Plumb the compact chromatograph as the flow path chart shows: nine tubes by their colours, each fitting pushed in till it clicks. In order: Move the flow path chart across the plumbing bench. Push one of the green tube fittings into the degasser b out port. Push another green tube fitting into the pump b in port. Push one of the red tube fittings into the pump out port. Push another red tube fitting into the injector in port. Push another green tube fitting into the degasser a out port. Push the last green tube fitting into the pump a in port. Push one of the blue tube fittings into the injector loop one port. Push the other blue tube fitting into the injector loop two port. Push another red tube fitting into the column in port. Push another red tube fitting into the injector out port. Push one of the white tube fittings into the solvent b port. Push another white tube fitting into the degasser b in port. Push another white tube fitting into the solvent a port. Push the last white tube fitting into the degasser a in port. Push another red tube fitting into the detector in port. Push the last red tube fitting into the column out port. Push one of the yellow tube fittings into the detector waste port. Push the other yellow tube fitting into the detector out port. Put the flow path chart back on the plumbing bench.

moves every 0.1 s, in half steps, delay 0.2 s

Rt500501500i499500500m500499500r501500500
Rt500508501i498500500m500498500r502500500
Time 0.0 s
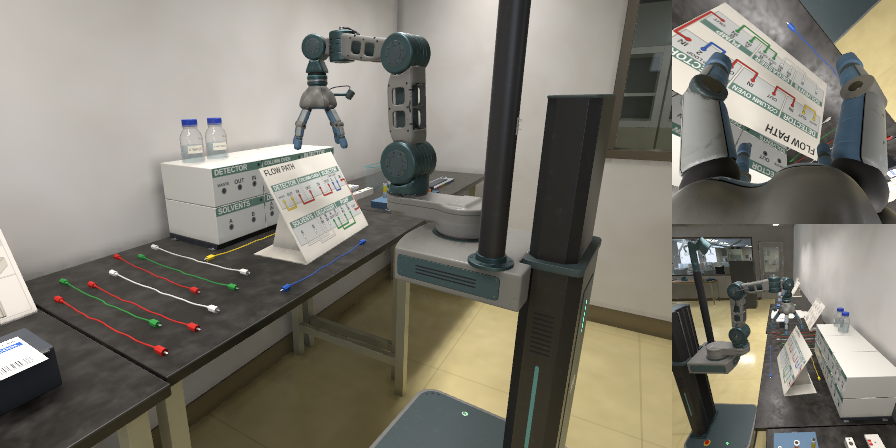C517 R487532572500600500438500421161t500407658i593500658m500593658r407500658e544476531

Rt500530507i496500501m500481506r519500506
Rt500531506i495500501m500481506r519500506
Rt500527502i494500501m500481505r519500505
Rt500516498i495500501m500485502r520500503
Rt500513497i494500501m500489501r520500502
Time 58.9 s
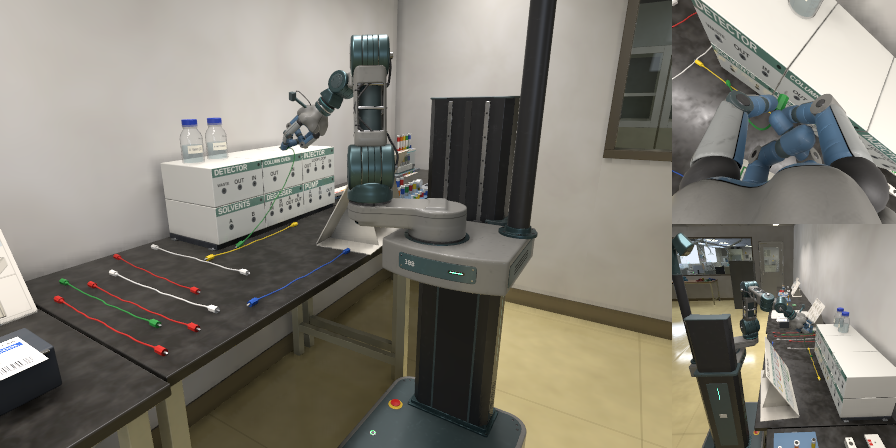C517 R467541600434572522554526580000t500475660i508500650m500488639r523500598e522478524

R582548560
R575552568
R567554575
R558554580e539540586
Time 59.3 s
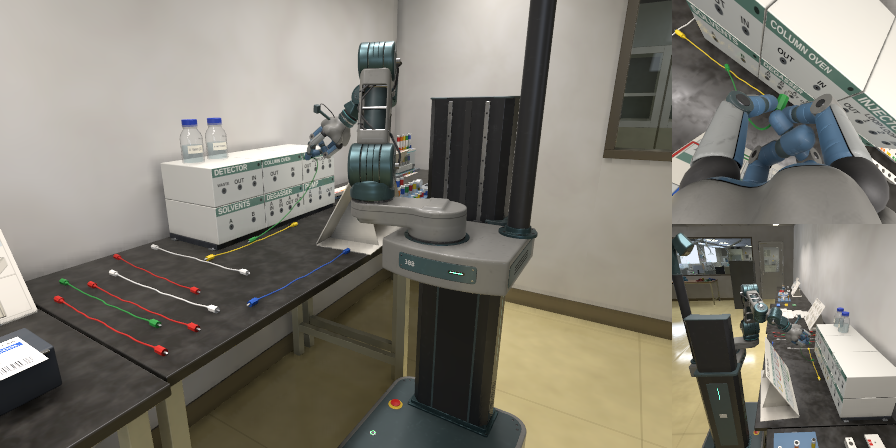C517 R484551613434572521554526580000t500475660i508500650m500488639r523500598e529481539

R550556582
R545558585
R544556588
R544556588
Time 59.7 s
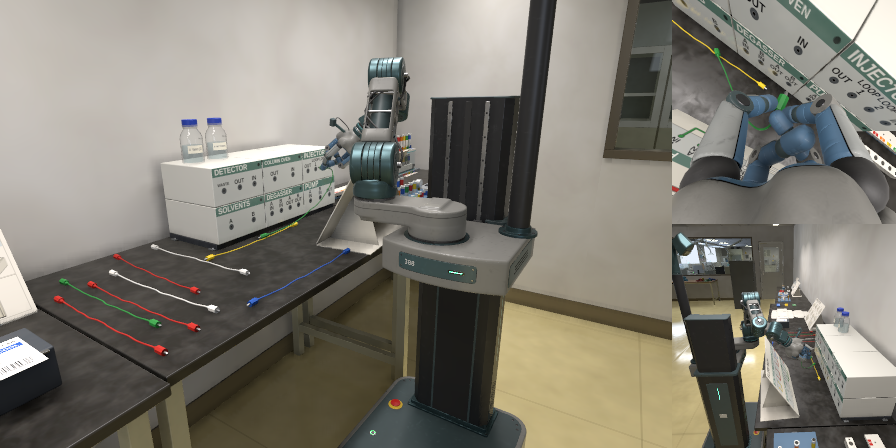C517 R495563631434572521553526580000t500475660i508500650m500488639r523500598e537490558

R538556584
R519564567
R494568542
R460558502
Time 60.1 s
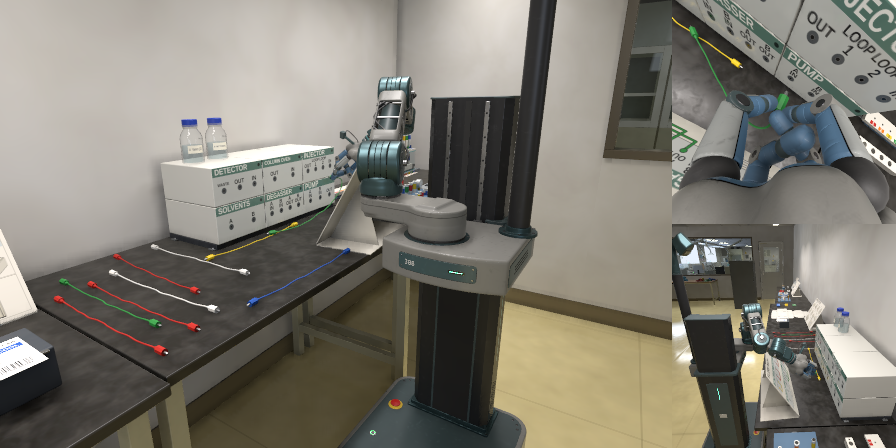C517 R502575648434572520553526580000t500475660i508500650m500488639r523500598e545501575

R438544471
R427536451
R429536450
R433538457
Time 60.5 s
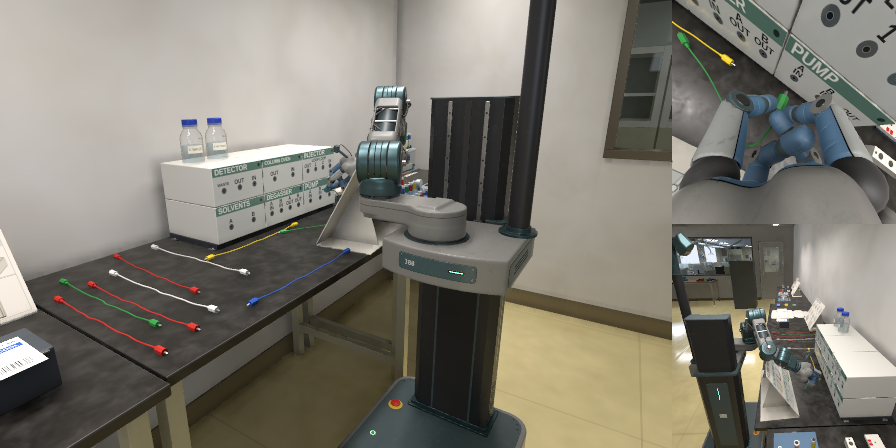C517 R492586644433572521553526580000t500475660i508500650m500488639r523500598e538504574

R435540465
R443540479
R455534493
R475520500
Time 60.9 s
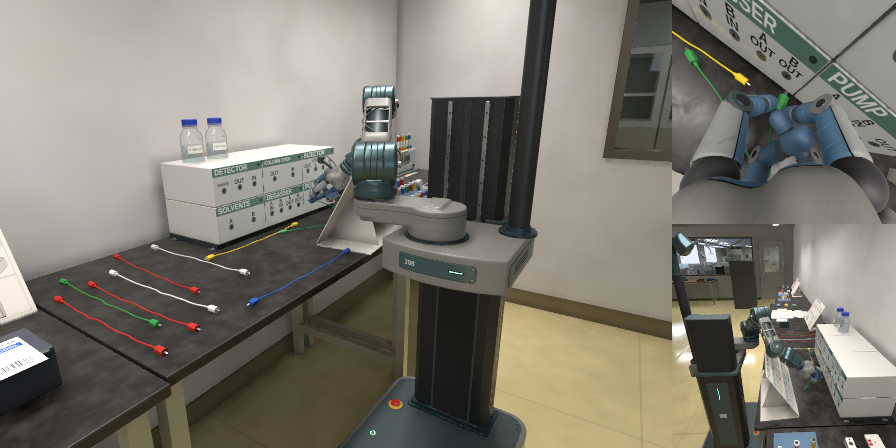C517 R478594637434572521554526580000t500475660i508500650m500488639r523500598e530505571

R491508500
hold
hold
hold
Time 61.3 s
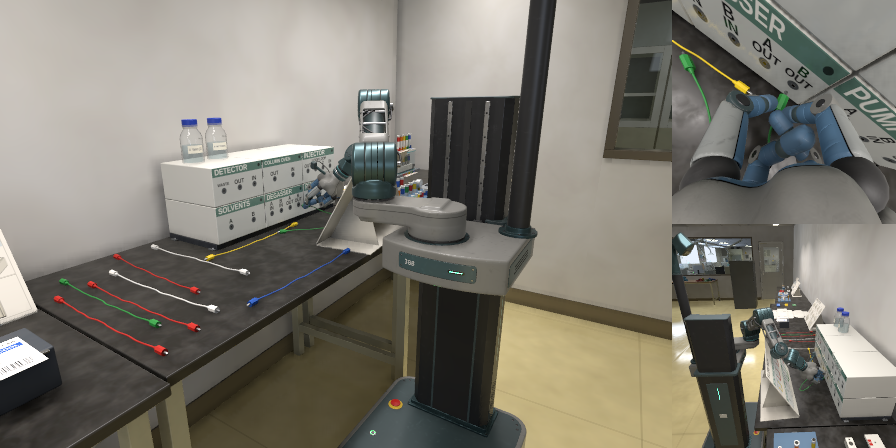C517 R475597637434572521554526580000t500475660i508500650m500488639r523500598e528507572

hold
hold
R497498499500508500500
R497498499499516498500
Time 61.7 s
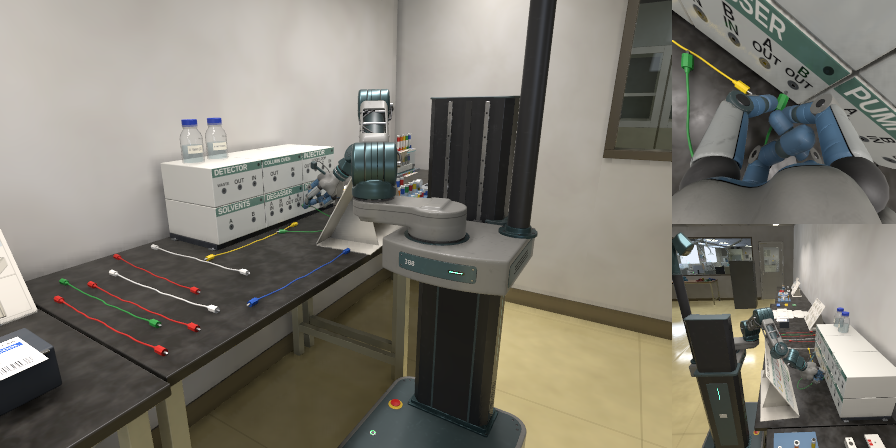C517 R475597637434572521554526580000t500475660i508500650m500488639r523500598e528507572

R494496497499520498500
R495498498499522498500
R492498502499516498500
R487498505
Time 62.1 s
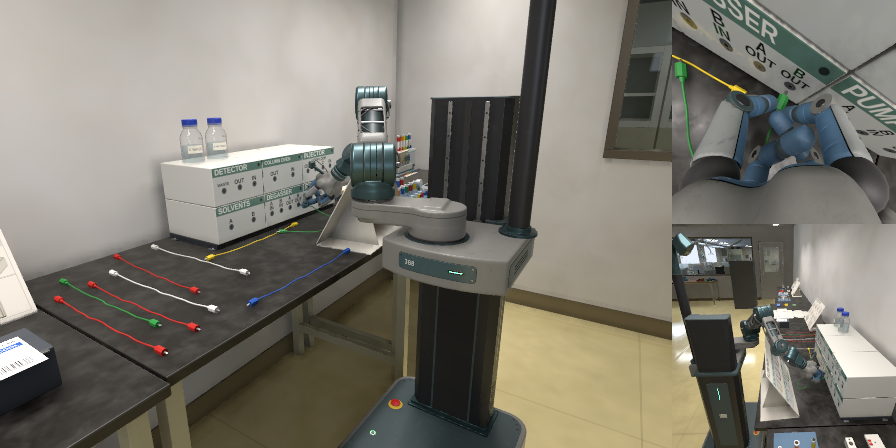C517 R474597637438573529564526572000t500475660i508500650m500488639r523500598e525504567

R487498510
R489500509
R494498506500502500500
hold
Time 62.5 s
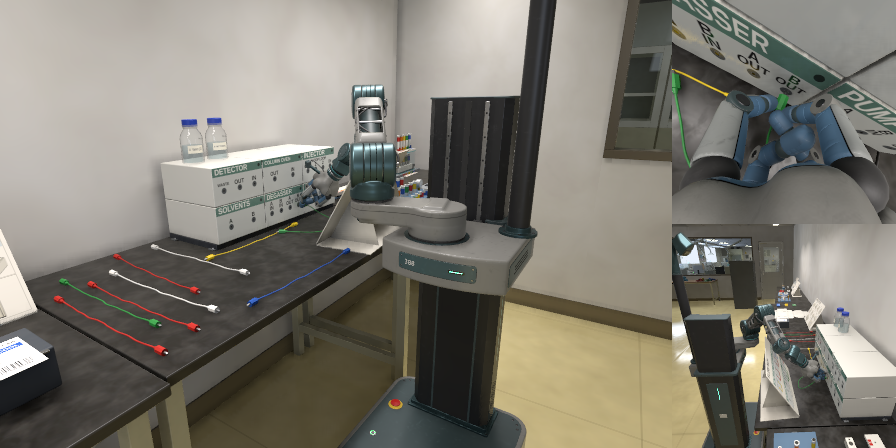C517 R472597638439573531566526570000t500475660i507500650m500488639r523500598e523504567

hold
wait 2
R497502504
hold
R496502505
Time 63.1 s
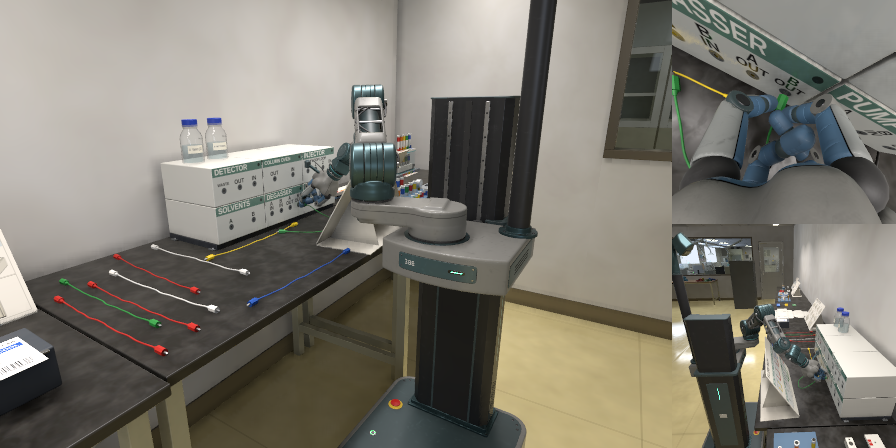C517 R472597638439573531567526570000t500475660i508500650m500488639r523500598e523504567

R494500506
R490500508
R488500511
R488500511
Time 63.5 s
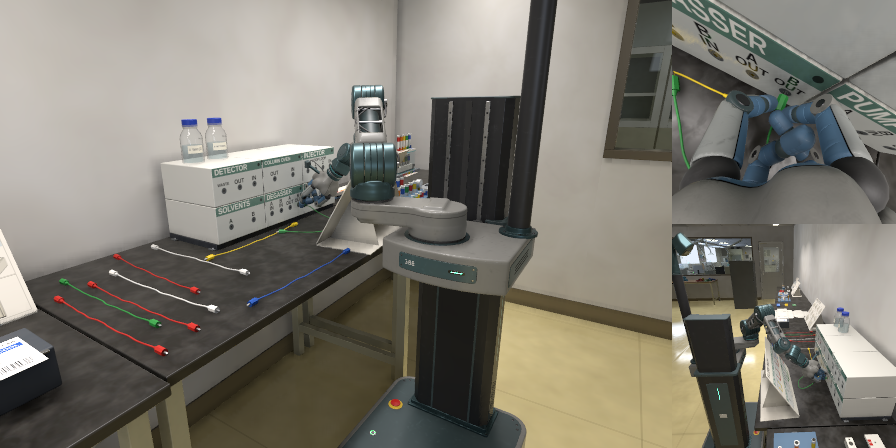C517 R472597639439573531567526570000t500475660i507500650m500488639r523500598e522504567

R485498511
R485498511
R485500511
hold
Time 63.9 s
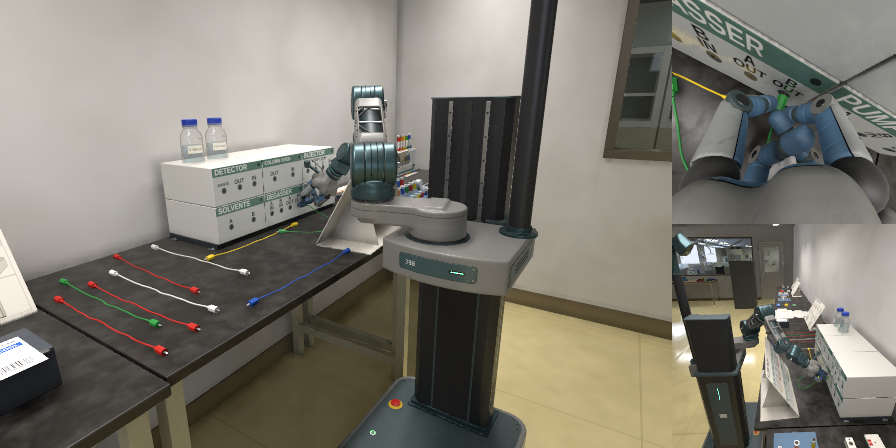C517 R471597639439573530567526570000t500475660i507500650m500488639r523500598e522505568

hold
hold
hold
R499500503502500499500
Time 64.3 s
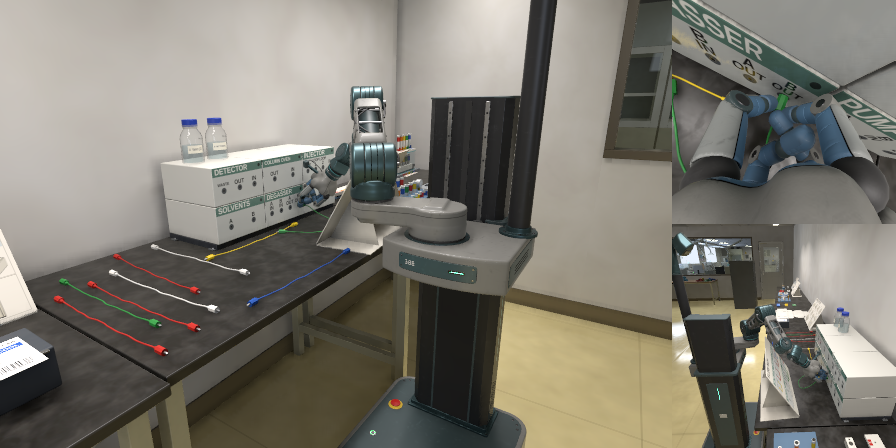C517 R471597639439573531567526570000t500475660i507500649m500488639r523500598e522505568

R503498498
R505498497500500500500
hold
R503500498
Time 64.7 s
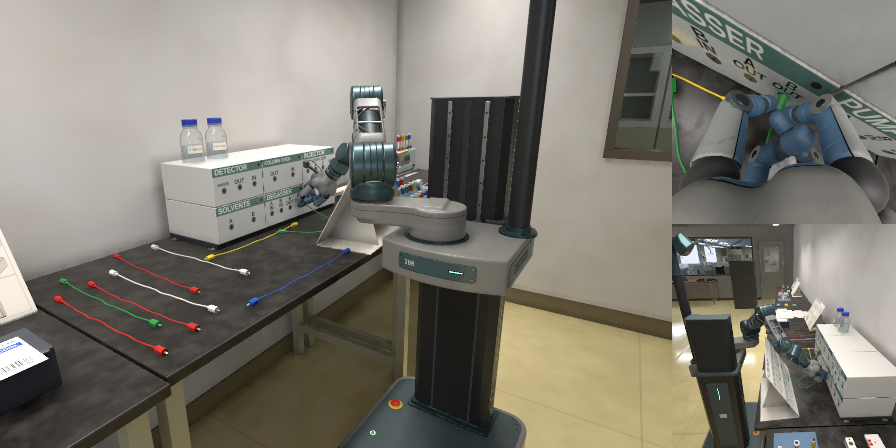C517 R471597639439573531567526570000t500475660i508500650m500488639r523500598e522504567

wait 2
Rt500486498i485500489
Rt500490496
Rt500490496
Rt500484499
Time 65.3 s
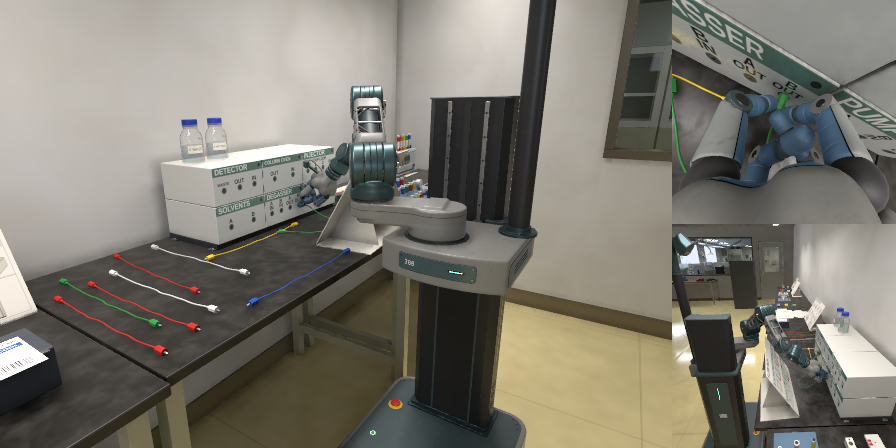C517 R471597639439573531567526570000t500471658i507500650m500488639r523500598e522505567

Rt500490501
Rt500496502
Rt500502501
Rt500503501
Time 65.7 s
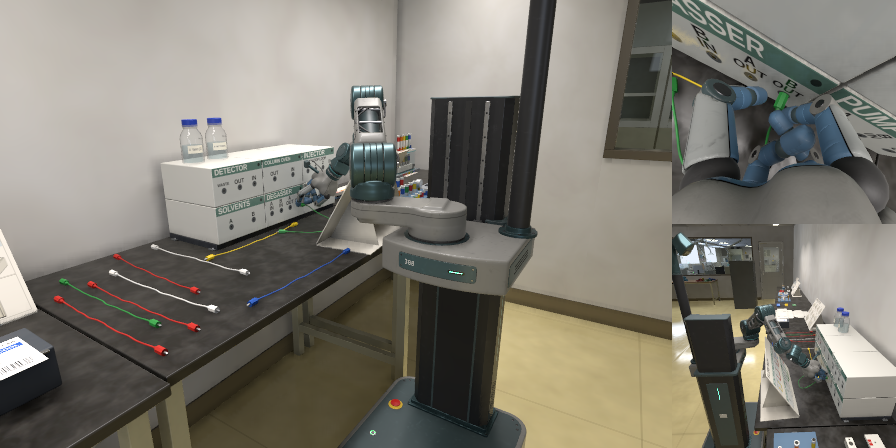C517 R471597639439573531567526570014t500456656i507500649m500488639r523500598e522504567

hold
Rt500501500
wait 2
R510482490499498498500
R517466477497496495500
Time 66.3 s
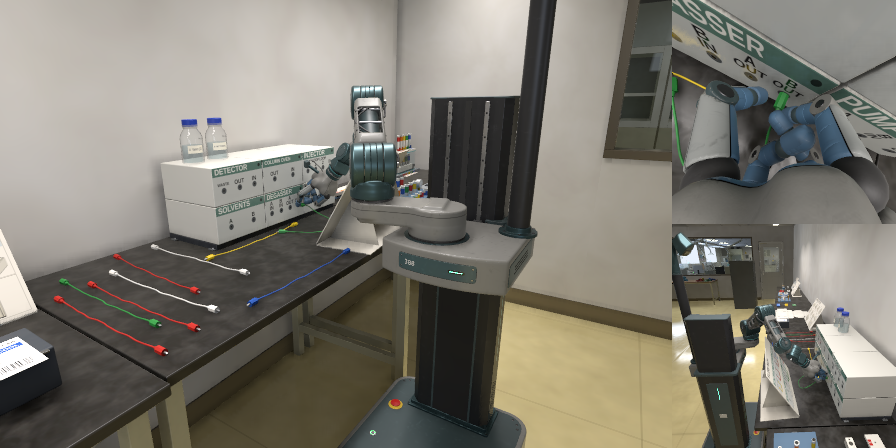C517 R471597639439573531567526570010t500459657i507500649m500488639r523500598e522504567

R510456453495492487500
R494460432492488482500
R477466417489484476500
R468472410487482473500
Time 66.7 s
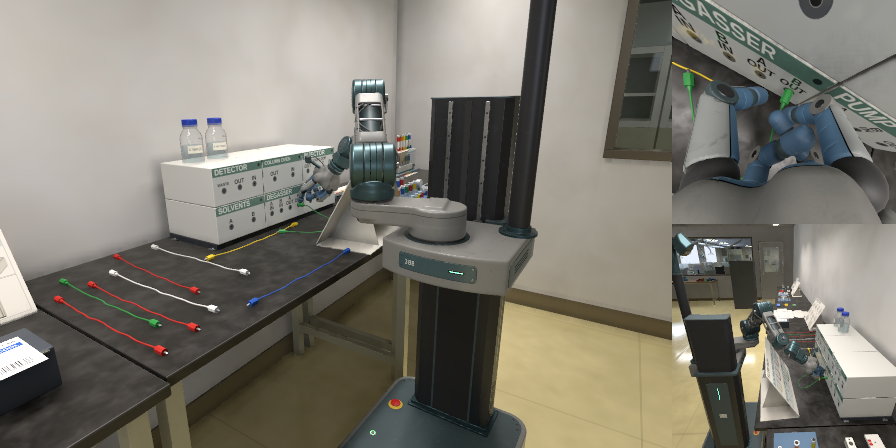C517 R474590632443578527565523572010t500459657i506500649m500488639r523500598e521496559

R463476406489482472500
R462482402489480472500
R462486402490480469500
R461490405491480468500
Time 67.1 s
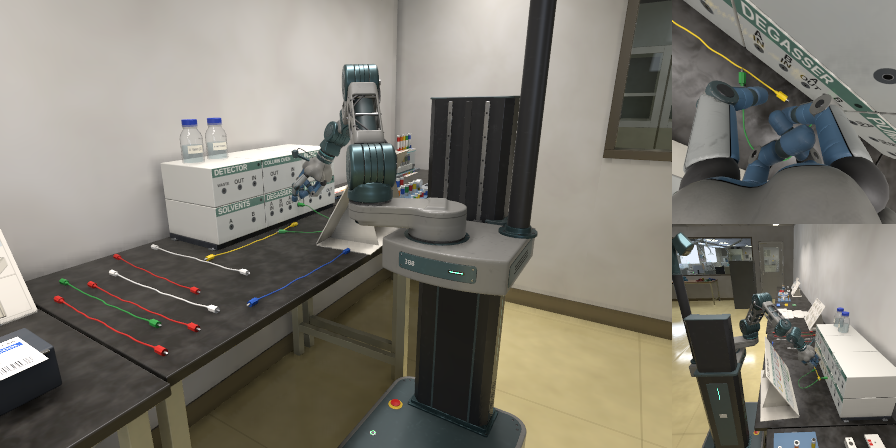C517 R468585613455588515559517579010t500459657i506500649m500488639r523500598e513489545

R459492406492482470500
R464494410492482470500
R470498425494484473500
R476498445498488480500
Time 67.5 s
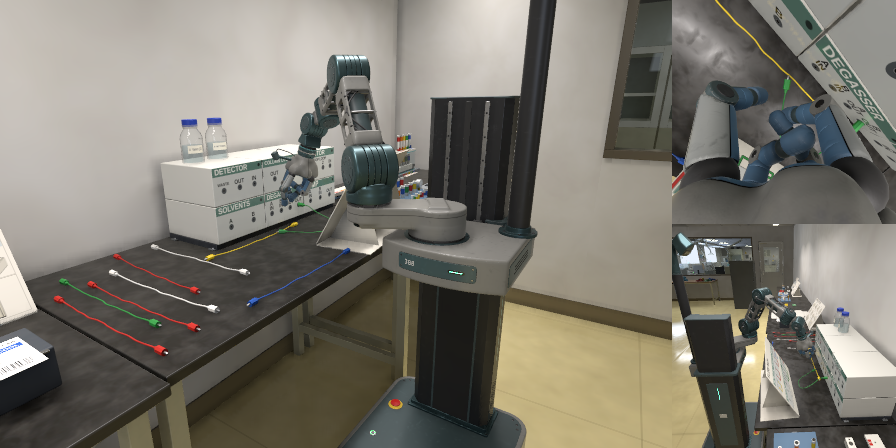C517 R461583593474596505551510585010t500459657i506500649m500488639r523500598e505486533

R487498468499494489500
hold
hold
hold
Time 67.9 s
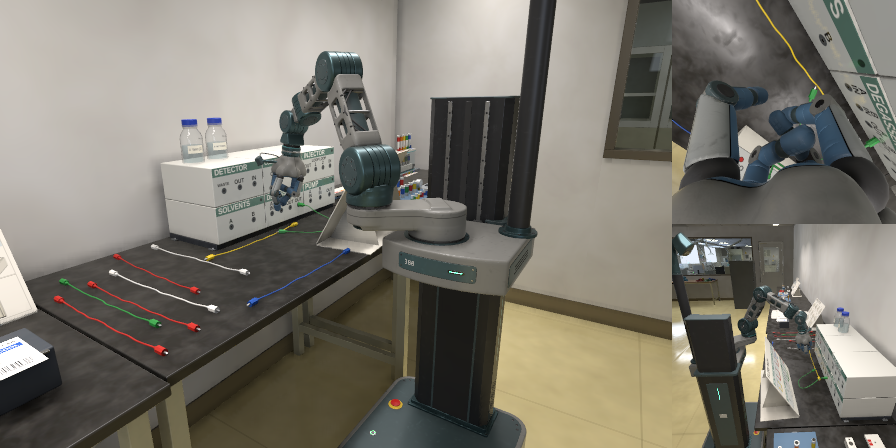C517 R457582583485599502546506589010t500459657i506500649m500488639r523500598e502485528

hold
B497500500
B489500501
B478500501
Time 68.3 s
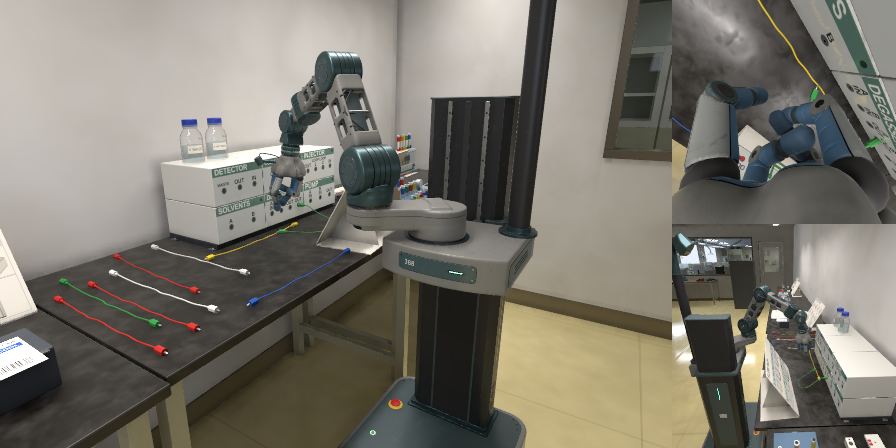C517 R457582583485599501546506589010t500459657i506500649m500488639r523500598e502486529

B466500502
R501500502 B456500502
B448500503
B441500503
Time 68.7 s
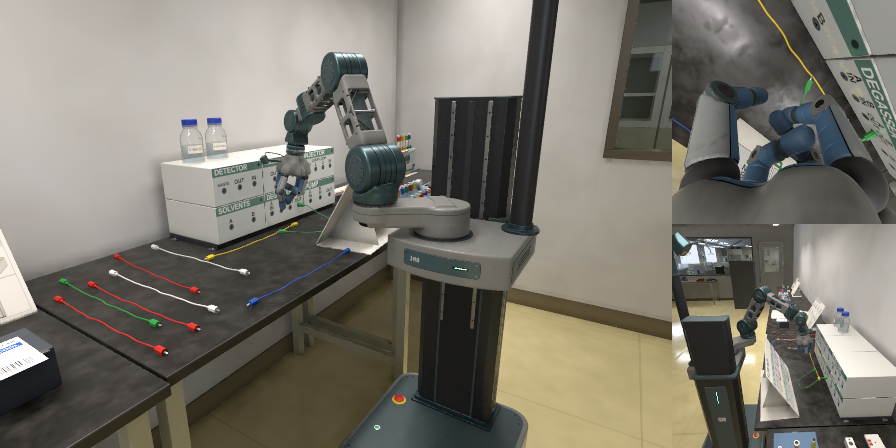C517 R463582592485599501545505589010t500459657i506500649m500488639r523500598e510486540

B437500504
B436500504
B437500505
B440500504
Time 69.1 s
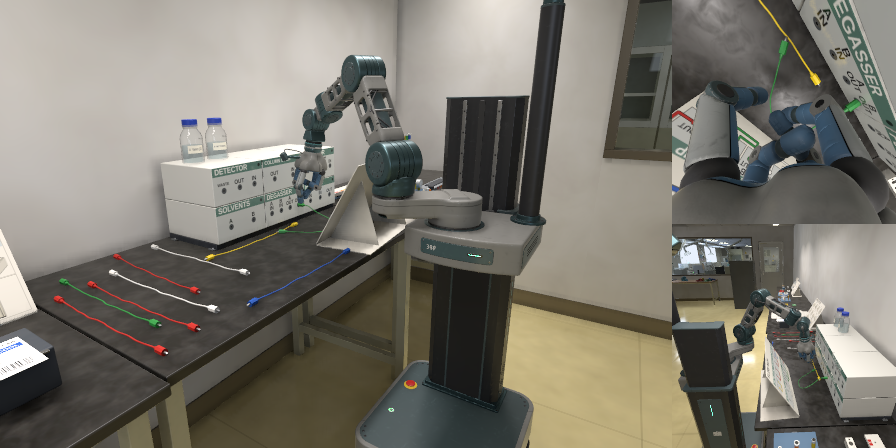C517 R478582613485599501545506589010t500459657i506500649m500488639r523500598e525486561

B445500504
B452500503
B461500503
B472500501
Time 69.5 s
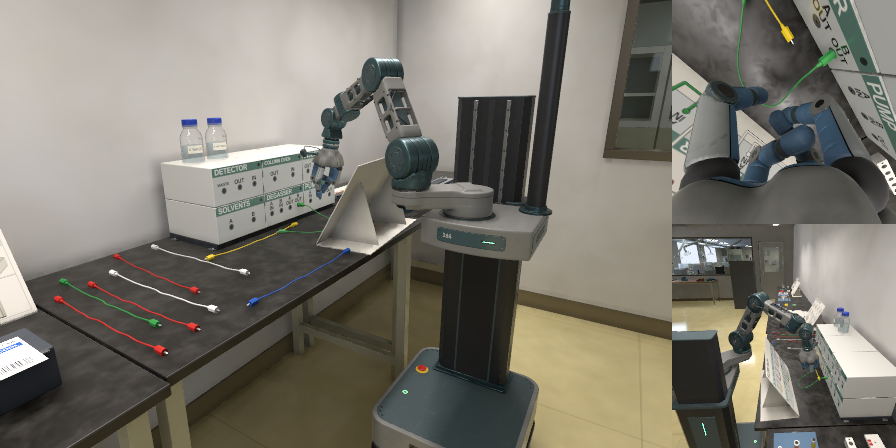C517 R491582633485599501544506590010t500459657i506500649m500488639r523500598e538486581

B484500501
hold
hold
hold
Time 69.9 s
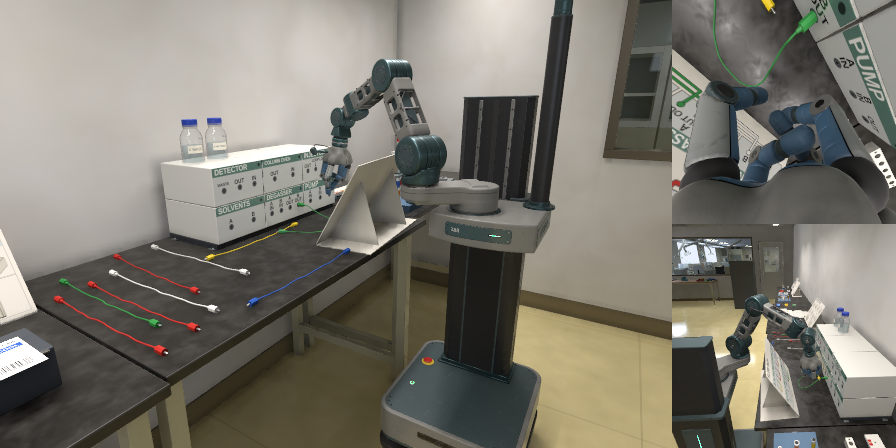C517 R497582641485599501543506590010t500459657i506500649m500488639r523500598e543486587

hold
R487500489501498506500
R473502474500494513500
R457502457501490520500
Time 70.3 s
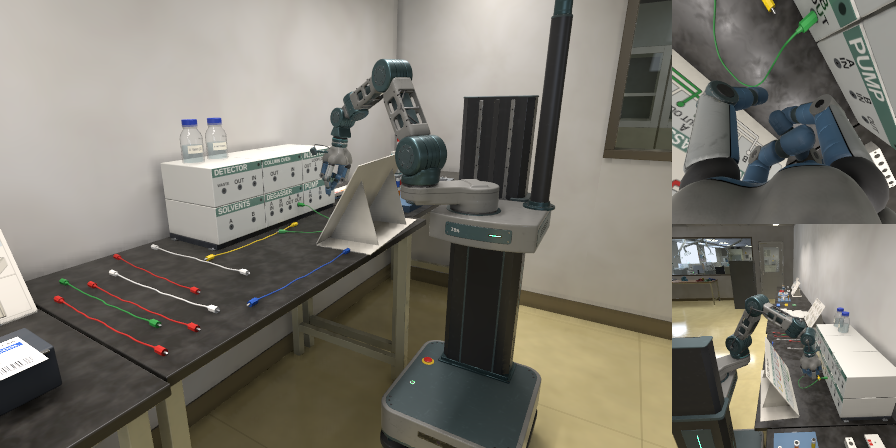C517 R496583640485599501543506590010t500459657i506500649m500488639r523500598e543485587

R445502447501488524500
R434502438500486527500
R431504437499484528500
R431510437498482530500
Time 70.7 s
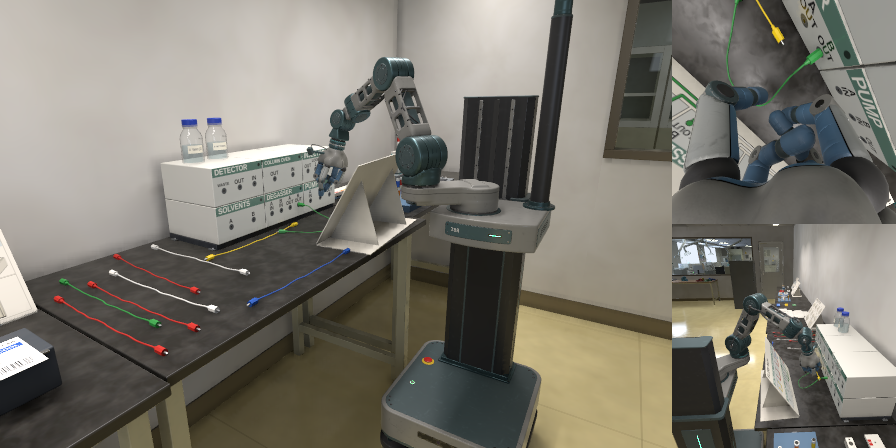C517 R486583631470595500535511593010t500459657i506500649m500488639r523500598e543484582

R431518437498482530500
R434530438497482533500
R436542441495482534500
R443554451494484532500
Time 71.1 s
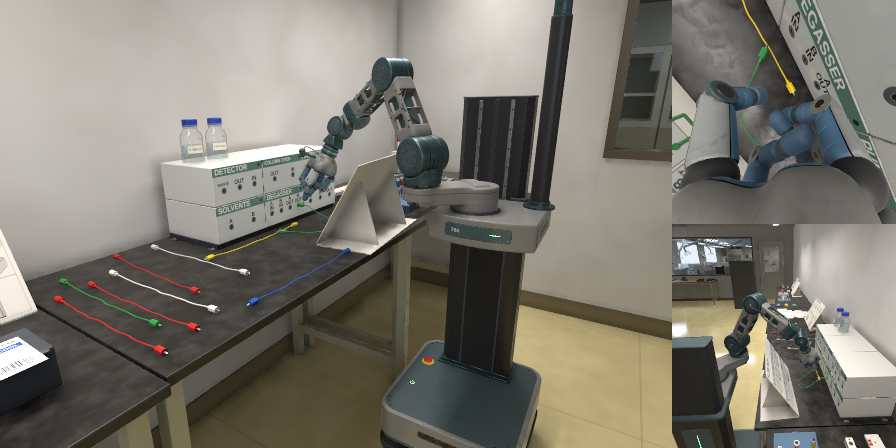C517 R471585617452587494520518596010t500459657i506500649m500488639r523500598e541486582

R451562458495484530500
R469560471496488522500
R486552487496492513500
R496530497
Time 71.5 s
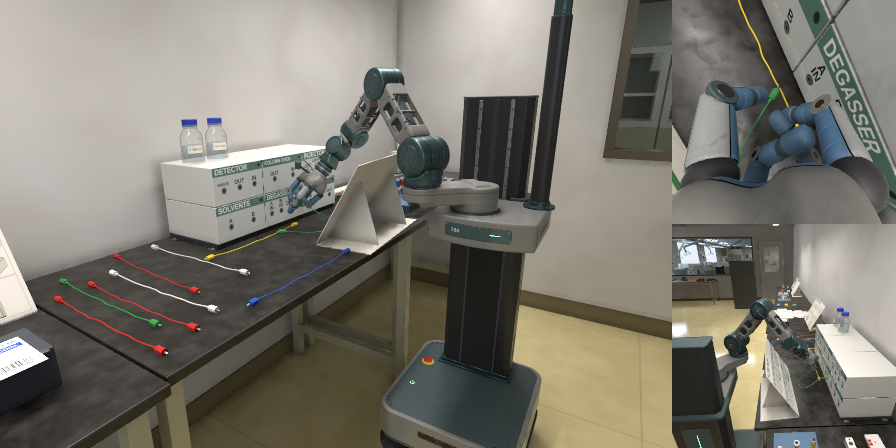C517 R459597606436575484504525597010t500459657i506500649m500488639r523500598e534495590

R498512501
R500502500501500502500
hold
hold
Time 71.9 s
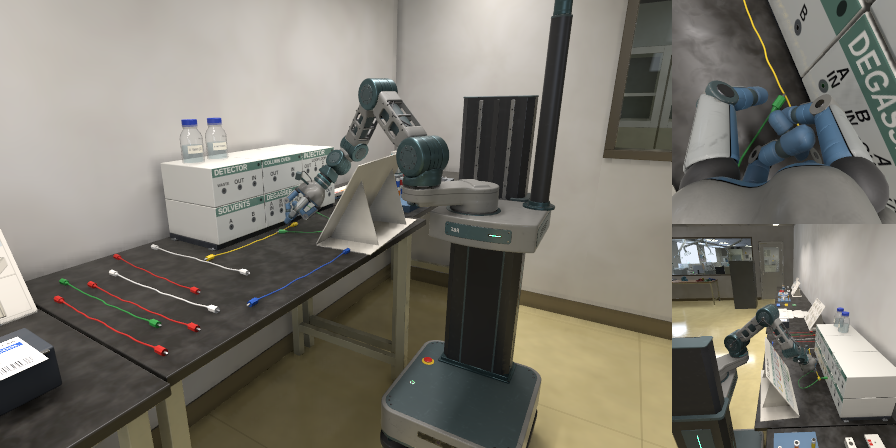C517 R458602605433572481501526597010t500459657i506500649m500488639r523500598e533499594

R488518499
R479534499
R480540501
R489532501
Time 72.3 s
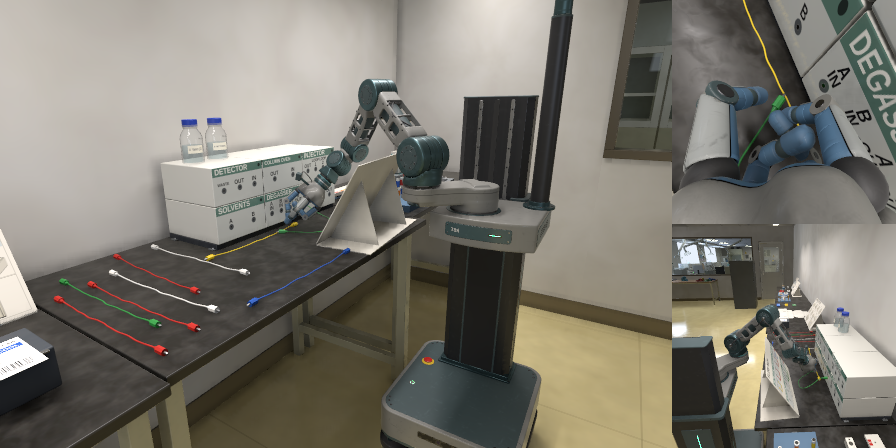C517 R457604605433572481500526597010t500459657i506500649m500488639r523500598e531502595

R496526502
R498520501
R500512500
hold
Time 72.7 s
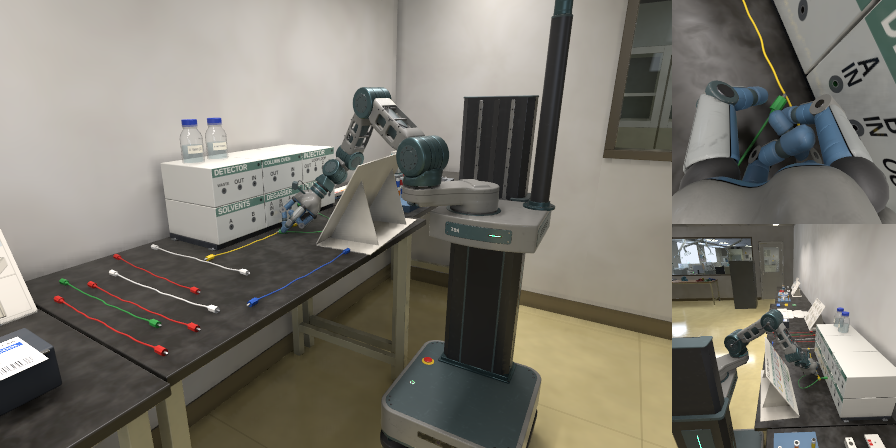C517 R454611605433572481500526597010t500459657i506500649m500488639r523500598e528506598

hold
hold
hold
hold
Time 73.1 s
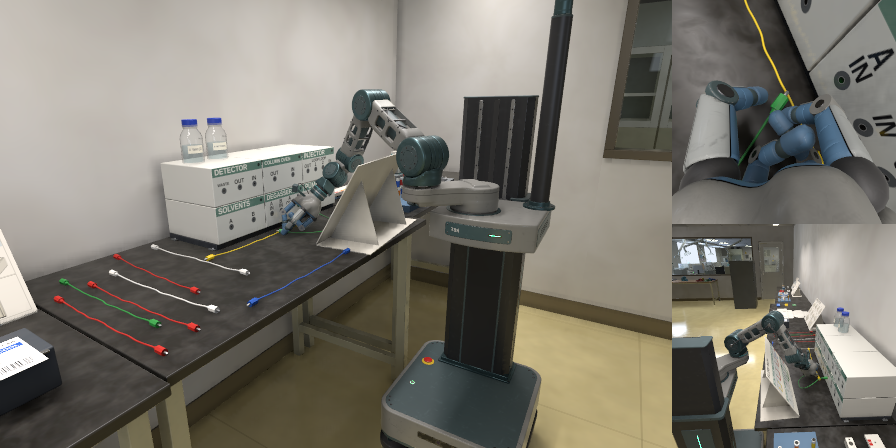C517 R454612605433572481501526597010t500459657i506500649m500488639r523500598e528507598

hold
R497500499
hold
R497500499
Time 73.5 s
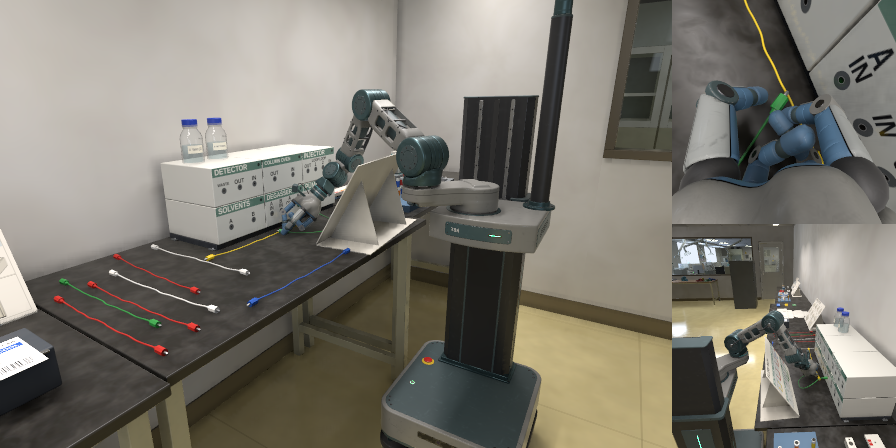C517 R454612605433572481501526597010t500459657i506500649m500488639r523500598e528507598

hold
hold
hold
Rt500514501
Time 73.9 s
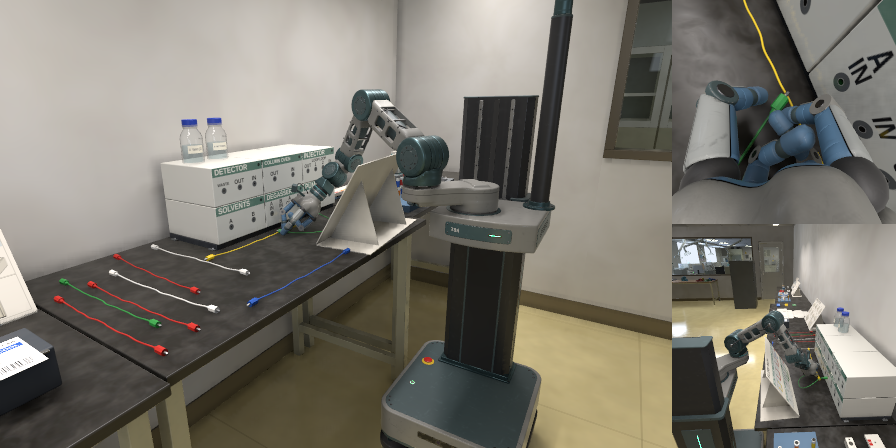C517 R454612605433572481501526597010t500459657i506500649m500488639r523500598e528507598

hold
Rt500516500
R501502502t500517498
Rt500517498
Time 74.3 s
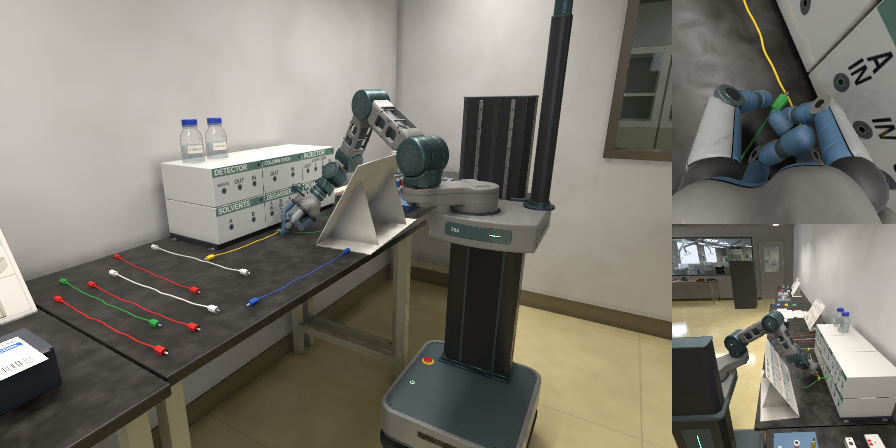C517 R454612605433571481500526596000t500469659i506500649m500488639r523500598e528507598

Rt500519496
Rt500523492
R500508504t500528486
hold
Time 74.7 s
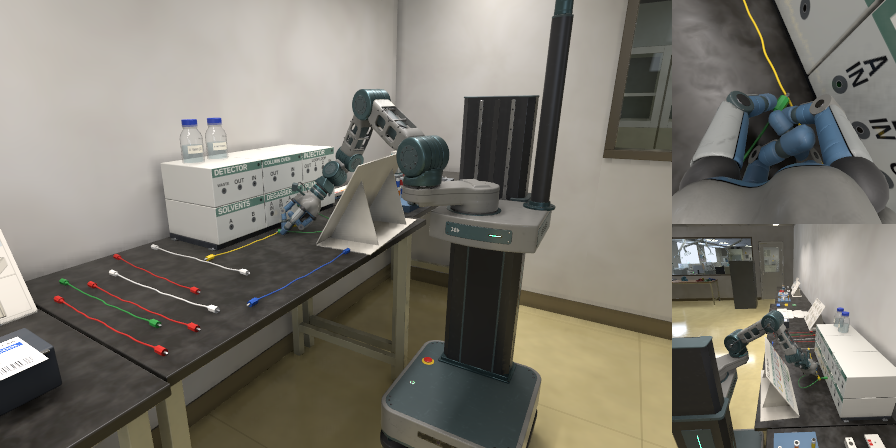C517 R454611605433571480500527596000t500474662i507500649m500488639r523500598e528506598

R500508504504502498500t500526486
hold
Rt500526486
Rt500528485
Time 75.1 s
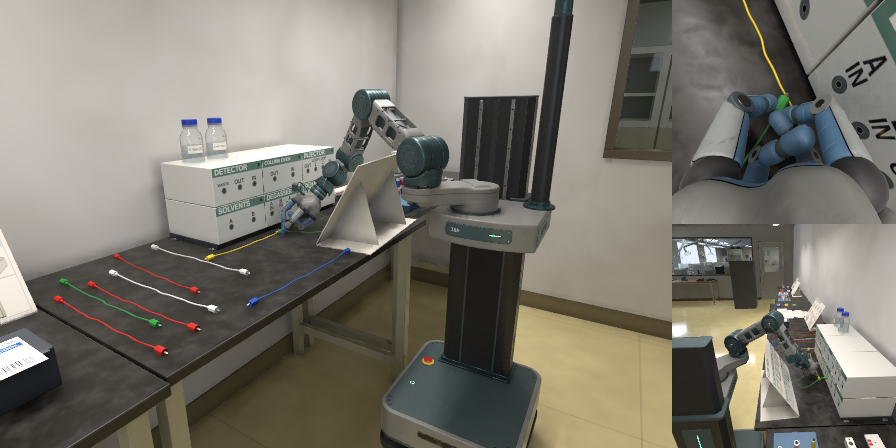C517 R454611605432571480500527596000t500475661i507500650m500488639r523500598e528506598

R503494505502502499500
R505472504
R514446506500506500500
R532432513500510500500
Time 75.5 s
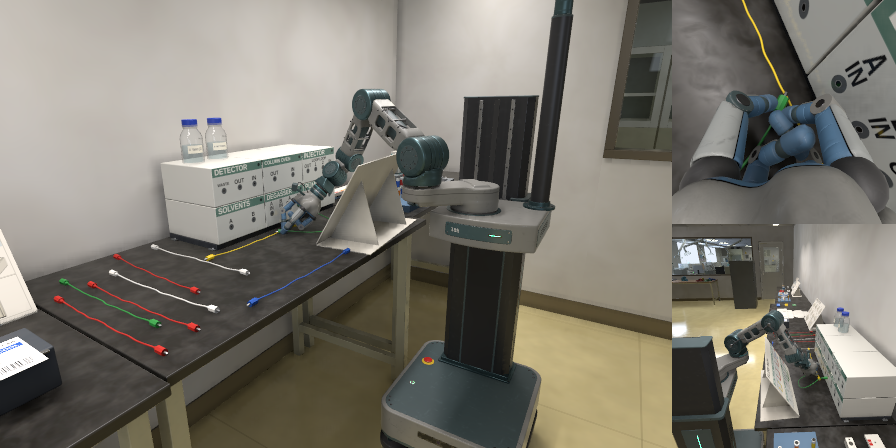C517 R454610606432571481501526596000t500475660i508500650m500488639r523500598e529504597

R550430526500514500500
R561434536500516500500
R569440545500520500500
R571448553500520500500
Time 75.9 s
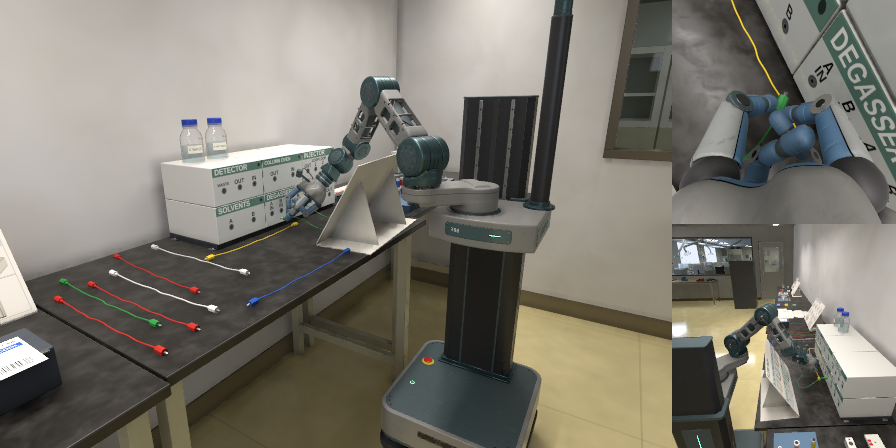C517 R462596610431571487509526596000t500475660i508500650m500488639r523500598e539493591

R570460561499520498500
R568472570499520498500
R567484576499520498500
R566492579500522500500
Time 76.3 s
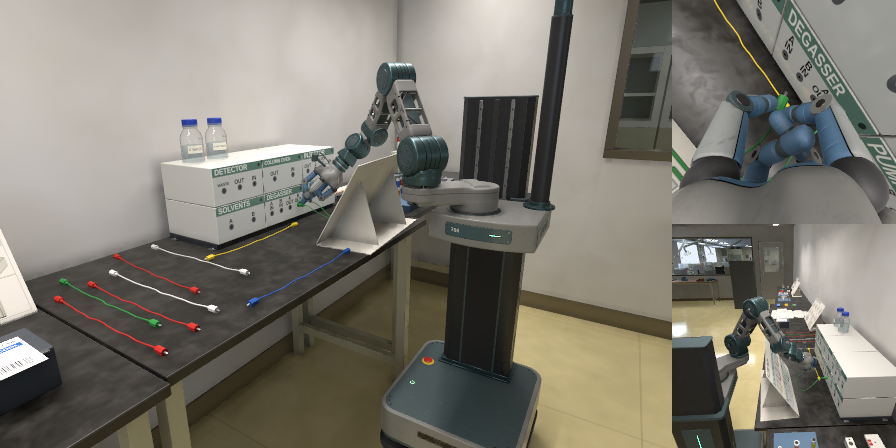C517 R476586622430571498523526594000t500475660i508500650m500488639r523500598e549486589

R562498580500522500500
R559504582500520500500
R551512586500520500500
R545520587499522498500
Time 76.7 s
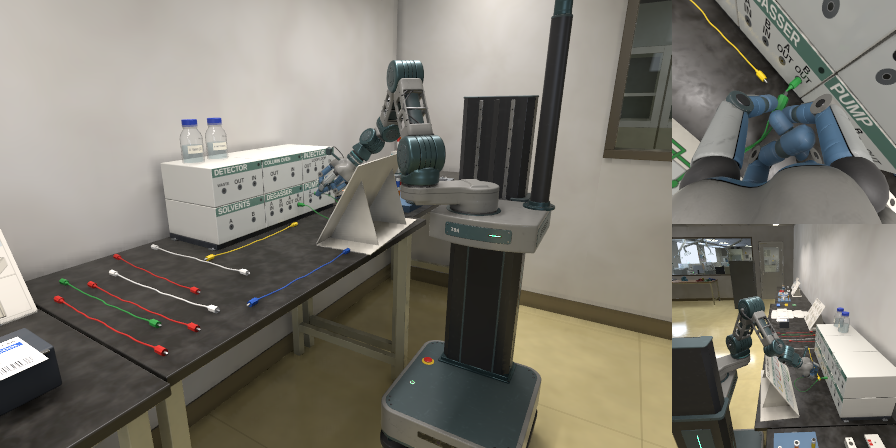C517 R488585637430571507536526590000t500475660i508500650m500488639r523500598e554486593

R533530584501522497500
R517540577502518499500
R500542561500514500500
R486540543
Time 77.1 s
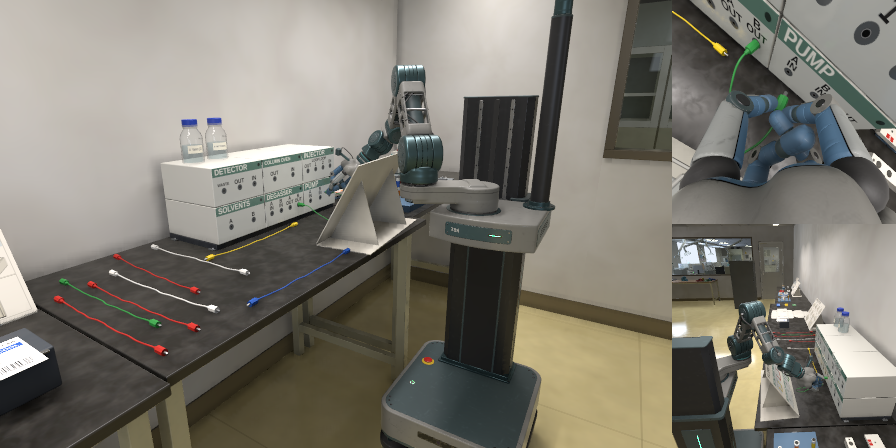C517 R497590657433572518550526583000t500475660i508500650m500488639r523500598e557491606

R482528523503504501500
R490514507
hold
R500498500500500500500
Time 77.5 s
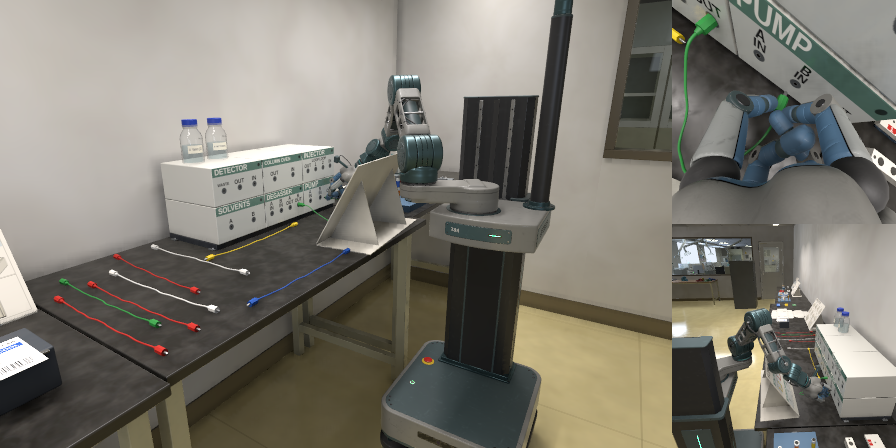C517 R495597665434572522554526580000t500475660i508500650m500488639r523500598e555496611

hold
R500500500
R499500498500502500500
R496500500499508498500
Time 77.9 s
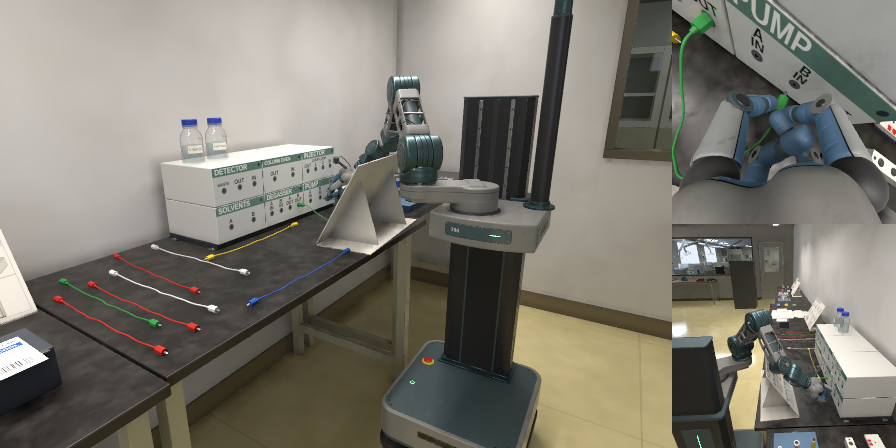C517 R495597665434572522554526580000t500475660i508500650m500488639r523500598e555496611

R494500501499516498500
R492500502499520498500
R490498503499520498500
R487498505499514498500
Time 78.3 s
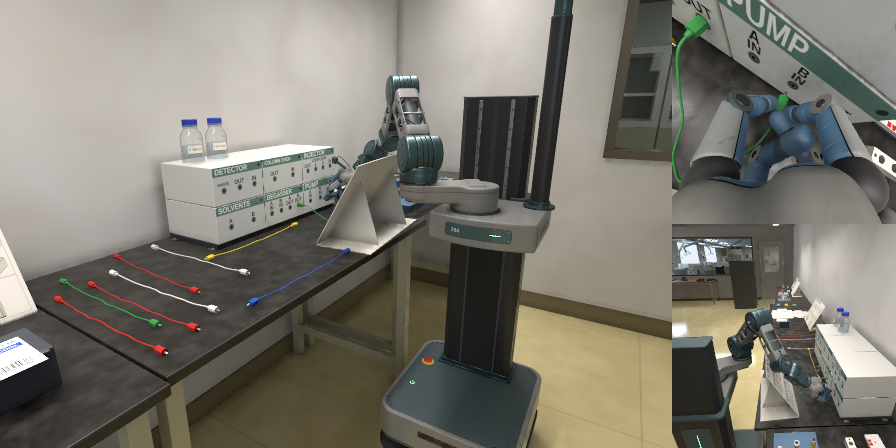C517 R494597666436572526561526575000t500475660i508500650m500488639r523500598e553495608

R486500507
R487500509500502500500
R491498509
R494496505
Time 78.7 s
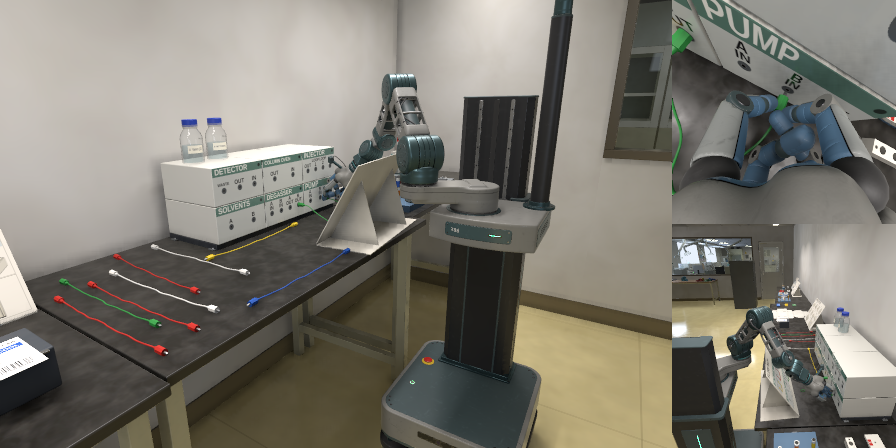C517 R492597667439573531567526570000t500475660i508500650m500488639r523500598e550495607

hold
hold
R491498505500504500500
R490498507500506500500
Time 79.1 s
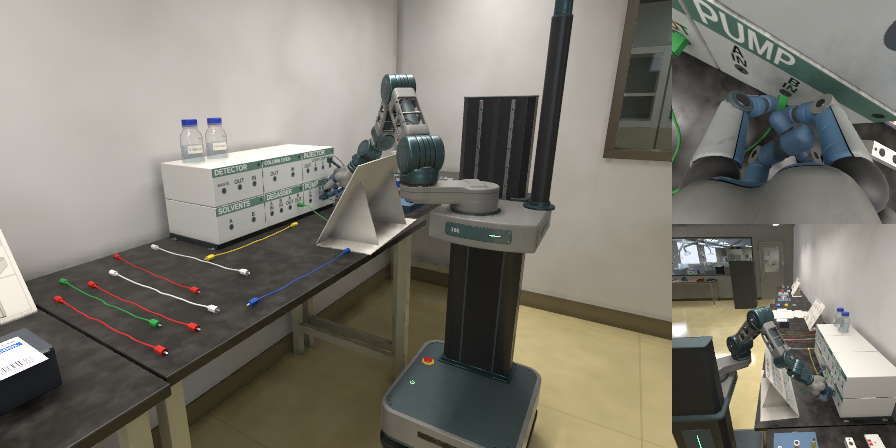C517 R491597668439573531567526570000t500475660i508500650m500488639r523500598e550495607

R487498509503506501500
R487498509
R487498509
R486498512
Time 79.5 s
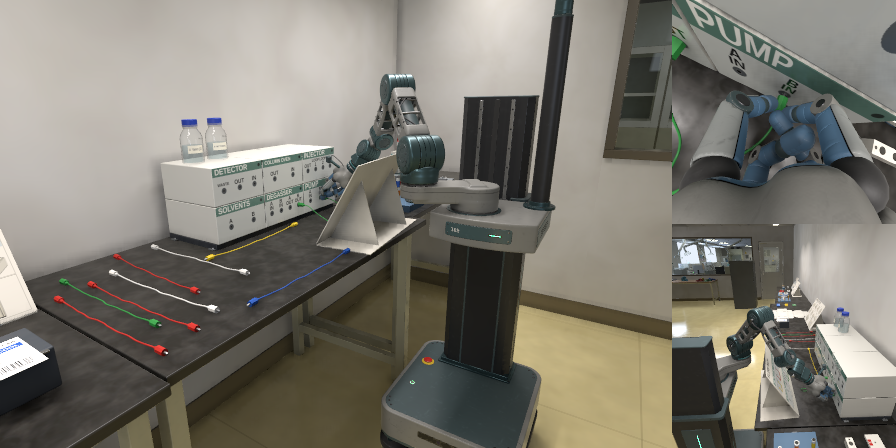C517 R491597668440573533569526568000t500476659i508500650m500488639r523500598e549495606

hold
hold
R492500506
hold
